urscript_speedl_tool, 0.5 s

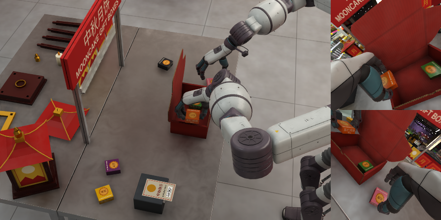R 232 1370 1494, 0 100 0, -100 0 -9, 75, tips 21 10 153, 30 105 155, 5 105 155. L 120 1320 1190, -1 100 -1, 99 1 -15, 53, tips 21 -21 153, 30 -95 155, 6 -95 154. Base. Camera 2246, 0 74 68, 100 0 0

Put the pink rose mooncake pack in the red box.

speedl(in_tool([-0.006, -0.004, 0.011, 0.00, 0.00, -0.03]), a=5) # right
rq_move(94) # right
set_thumb([0.000, 0.000, 0.000]) # right
set_index([0.000, 0.000, 0.000]) # right
set_middle([0.000, 0.000, 0.000]) # right
speedl(in_tool([0.063, 0.006, -0.001, 0.00, 0.00, 0.11]), a=5) # left
rq_move(173) # left
set_thumb([0.000, 0.000, 0.000]) # left
set_index([0.000, 0.000, 0.000]) # left
set_middle([0.000, 0.000, 0.000]) # left
set_base([0.000, 0.000, 0.000])
